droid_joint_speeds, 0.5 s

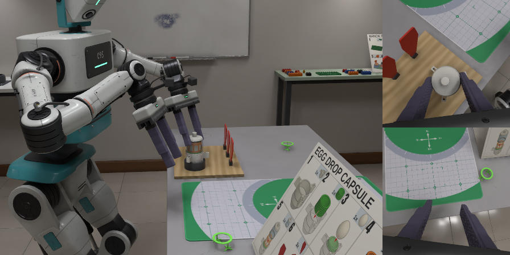R joints 60 56 -57 133 -121 97 68, 439 -225 167, 42 -1 -91, -3 -100 0, 60. L joints 61 38 -68 123 -124 92 49, 435 92 115, 32 -16 -93, -46 -89 0, 58. Torso joints 329. Base. Camera 715 -1294 589, -20 94 -29, 98 20 -1

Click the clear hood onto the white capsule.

[0.00, 0.00, 0.00, 0.00, 0.00, 0.00, 0.00, 0.53, 0.00, 0.00, 0.00, 0.00, -0.01, -0.01, 0.00, 0.41, 0.000, 0.000, 0.000, 0.000]
